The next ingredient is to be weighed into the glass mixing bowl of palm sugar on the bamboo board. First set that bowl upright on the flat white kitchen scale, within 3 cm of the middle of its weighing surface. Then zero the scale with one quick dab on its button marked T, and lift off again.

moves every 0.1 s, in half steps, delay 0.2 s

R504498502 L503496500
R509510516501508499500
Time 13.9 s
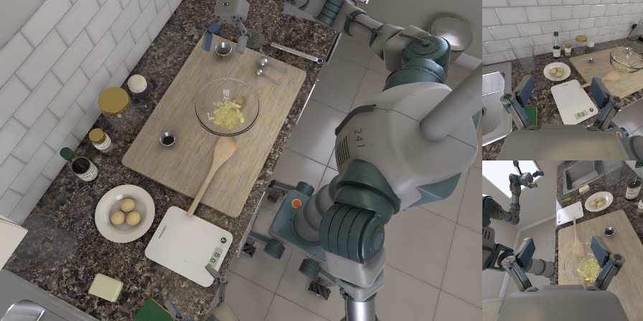C569 R493683394478541411419542540096e575700448 L477698255436523573575502566096e579730219

R515532537505522493500
R522546553506532492500
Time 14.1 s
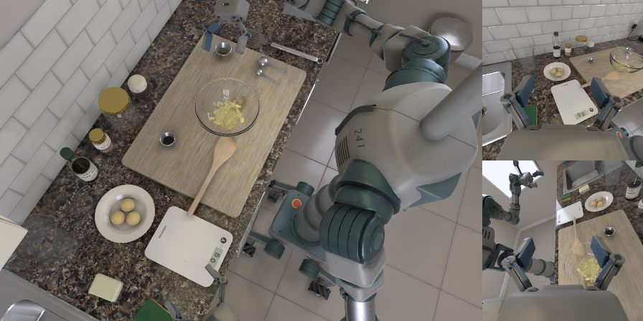C569 R493684394477541412419542540096e575700448 L477698255436523573575502566096e579730219

R523552558506534492491 L506496503
R522554556505534490500
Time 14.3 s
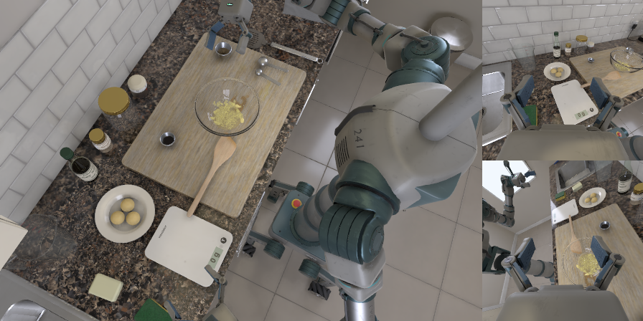C569 R495688399470544415425544549096e580701450 L477698255436523573575502566096e579730218

R520554552506534489485
R521556549507534490500
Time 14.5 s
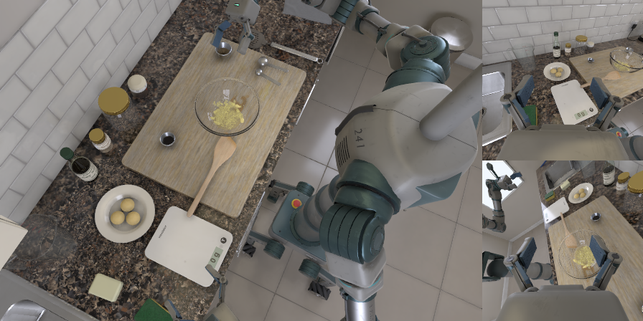C569 R497694405461547421433545559088e588703453 L477698255436523573575502566096e579730218

R519560548507532490488
R516562545507532490500
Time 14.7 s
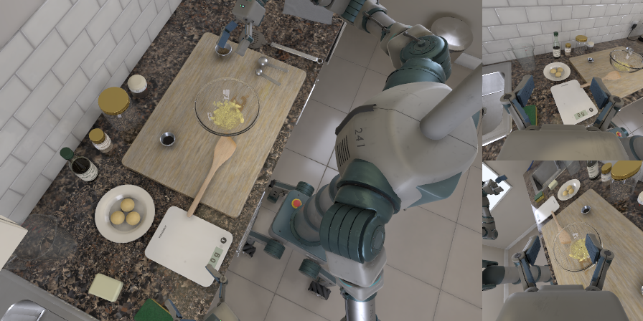C569 R499702412451551429446546571078e600704456 L477698255436523573575502566096e579730219

R515564540506534489488
R513566535506534489500
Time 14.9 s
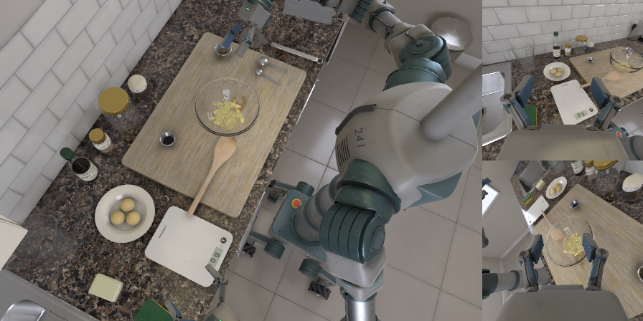C569 R501708416446554435454546576068e604704457 L477698255436523573575502566096e579730219

R507570529507534490496
R501570516506532492500
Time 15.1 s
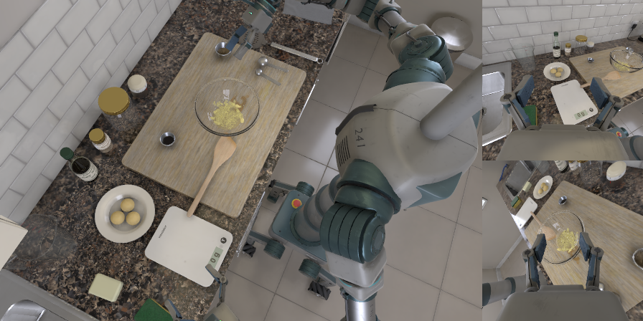C569 R502715420441557444466545582058e610705458 L477698255436523573575502566096e579730218

R493566501506532492500
R492546494505522493500
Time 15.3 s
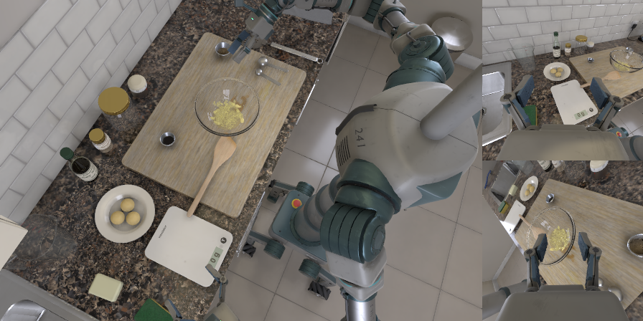C569 R502723423436561453478544587056e614705458 L477698255436523573575502566096e579730218

R496518496503510497500
hold
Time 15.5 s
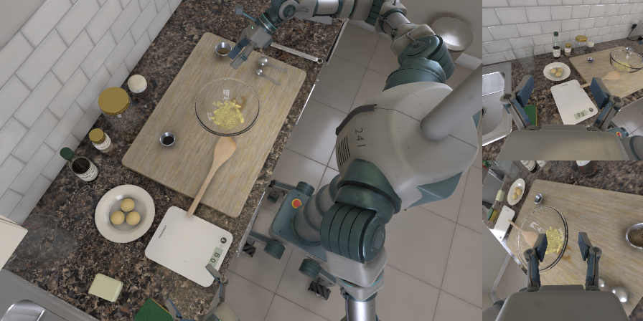C569 R501731423433564462490543590056e615707457 L477698255436523573575502566096e579730218

hold
hold
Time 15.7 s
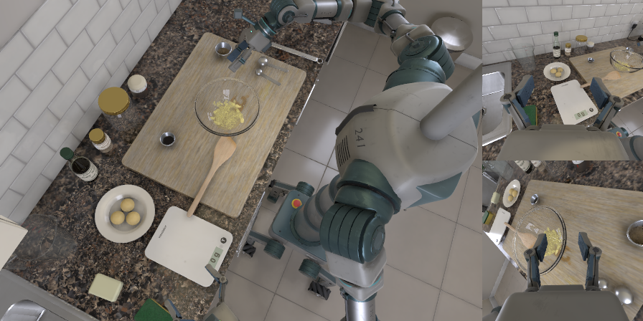C569 R501731422433564463491542590056e615708456 L477698255436523573575502566096e579730218

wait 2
R504496502
hold
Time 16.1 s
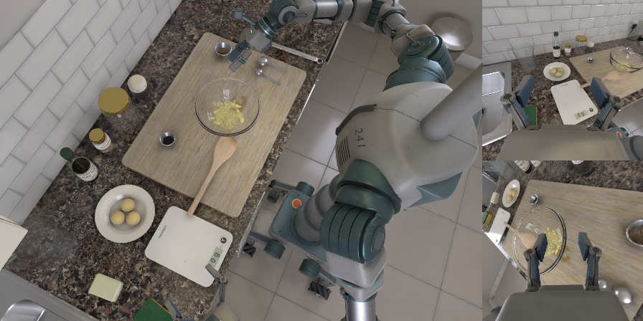C569 R501731423433564463491542590056e615707456 L477698255436523573575502566096e579730218

hold
R502502496500500500493
